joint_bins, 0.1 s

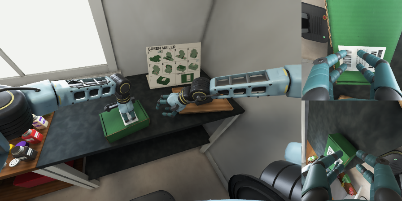R joints 128 62 -146 124 -94 29 9, 473 -180 150, 39 42 -82, -55 -61 -57, 28, tips 19 -27 131, 19 18 131, -19 18 132, -19 -27 131. L joints 97 7 -114 73 104 -70 -105, 509 2 98, 0 0 -100, 97 22 0, 22, tips 18 19 131, 19 -19 131, -19 -19 131, -19 19 131. Torso joints 711. Base. Head -15 47. Camera 132 -22 611, 66 -18 -73, -26 -97 0

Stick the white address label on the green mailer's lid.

128 128 128 128 128 128 127 64 128 128 128 128 128 128 128 128 128 128 128 128 125 121 129 118 128 127 126 52 128 128 128 128 128 128 128 128 128 128 128 128 128 128 128 128 128 128
